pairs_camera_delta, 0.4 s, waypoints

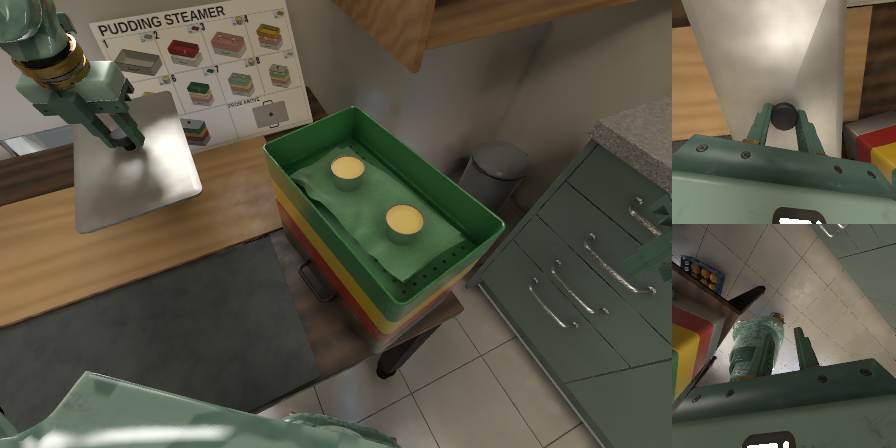R 378 52 356, 0 58 81, 98 18 -13, 28. L -346 -140 490, -2 43 90, 100 -7 5, 33. Base. Head 12 55. Camera 1306, 0 -57 -82

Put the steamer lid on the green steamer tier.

R: position x=+0 y=+0 z=+0 | L: position x=+22 y=-29 z=-65 rotation rx=+0.0 ry=-0.9 rz=-1.4 grip=-10 | head pan=+0.2 tilt=-0.1
